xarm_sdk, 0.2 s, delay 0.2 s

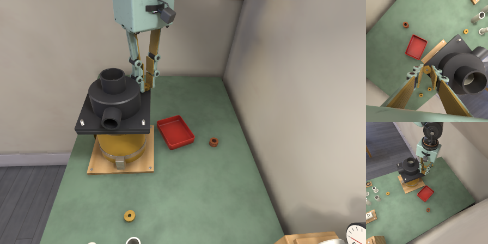R 779 -556 226, -2 2 -100, -63 78 3, 26. Camera 250 -584 581, 70 -14 -70, -10 -99 9
arm.set_servo_cartesian([779.2, -556.5, 225.8, 178.3, -0.1, -141.1])
arm.set_gripper_position(125)

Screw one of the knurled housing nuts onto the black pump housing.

arm.set_servo_cartesian([779.2, -556.4, 225.8, 178.4, -1.4, -179.4])
arm.set_gripper_position(0)
